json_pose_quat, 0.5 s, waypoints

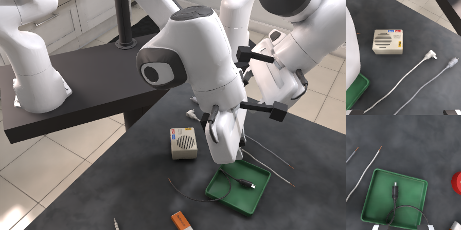R 655 1 128, 39 24 -89, 74 -65 15, 28. L 530 103 136, -21 -61 -77, -95 33 0, 80. Camera 998 -294 629, -66 29 -69, 40 92 0
{"right": {"position": [0.655, 0.001, 0.128], "rotation": [0.023, -0.877, -0.418, -0.234], "gripper": 0.028}, "left": {"position": [0.530, 0.103, 0.136], "rotation": [0.278, 0.545, -0.766, 0.199], "gripper": 0.080}}

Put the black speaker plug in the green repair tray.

{"done": true}
